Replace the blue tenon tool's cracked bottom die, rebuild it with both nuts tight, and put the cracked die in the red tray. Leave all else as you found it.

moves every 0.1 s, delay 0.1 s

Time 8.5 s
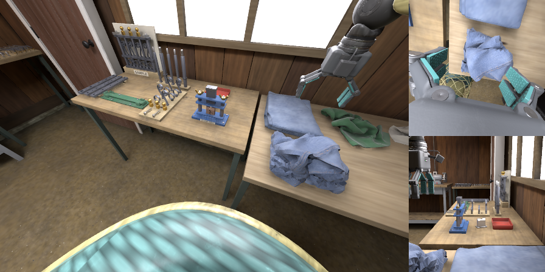C547 R597558349500600500589500454112e629472236 E527546

hold
R505500498500496500500
R514500494500490500500
R528501487500482500500
R540502482500474500500e534524476
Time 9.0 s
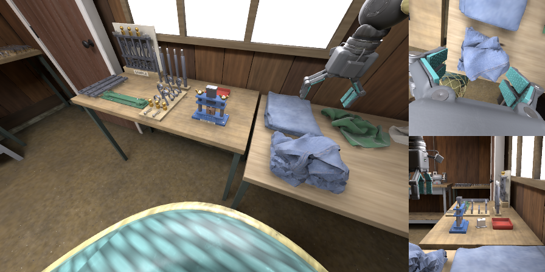C547 R601559347500600500593500463112e632474235 E527546

R548503479500469500500e540530472
R550503478500468500500e538531471
R547503478499469500500e532530472
R541502481499472499500e525526476
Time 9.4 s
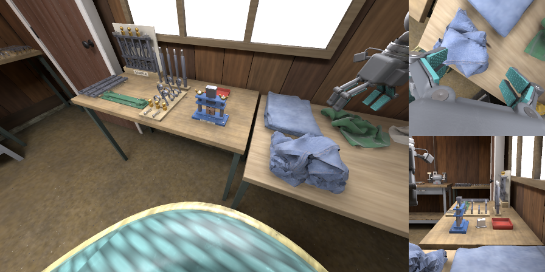C547 R621560338499600501600501509112e647486223 E527546

R531502486500479499500
R520501491500486499500
R511500495499492499500
hold
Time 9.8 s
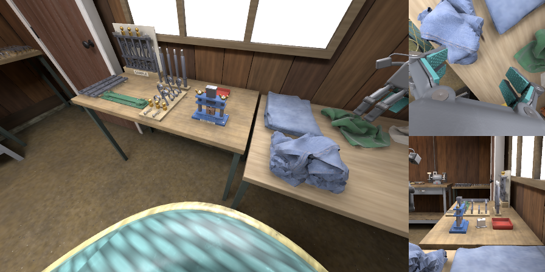C547 R634561332500600500593500537112e656495214 E527546

R500500500
hold
hold
B500500503
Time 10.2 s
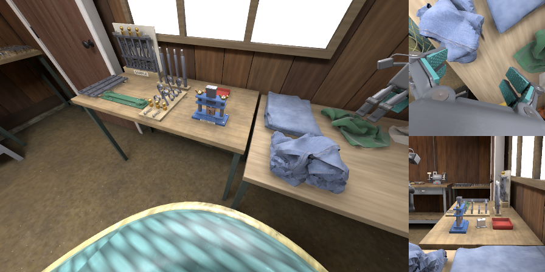C547 R634561332500600500593500538112e656495214 E527546

B501500511
B502500523
R498500502 B503500534
R498500502 B503500545
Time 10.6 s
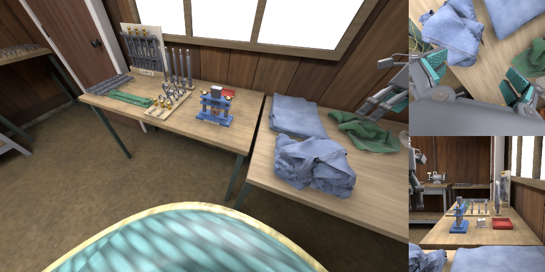C547 R634561332500600500593500537112e656495212 E527546

B504500554
R499500501 B504500562
R499500502 B505500569
B506500574
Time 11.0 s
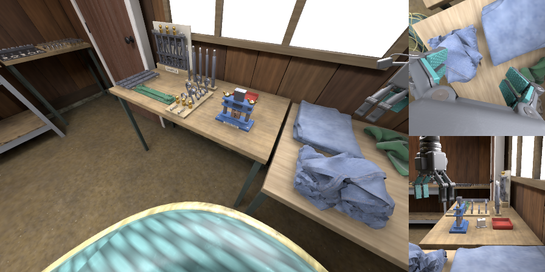C547 R634561332500600500593500537112e655495210 E527546

B506500576
B506500578
B506501579
B506501578
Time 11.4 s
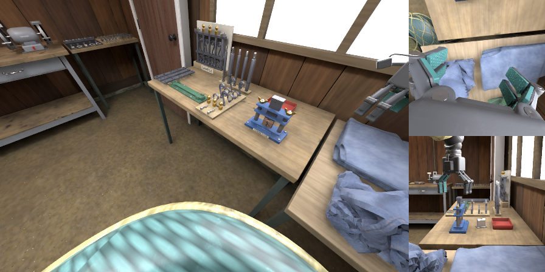C546 R634560332500600500593500537112e655495210 E527546

B506500572
B505500567
R499499499 B504500561
B504500554
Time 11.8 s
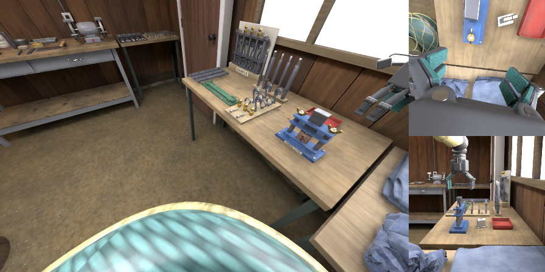C547 R634561332500600500593500537112e655494211 E527546

B504500544
R500500499 B503500533
R501500498 B502500522
B501500511
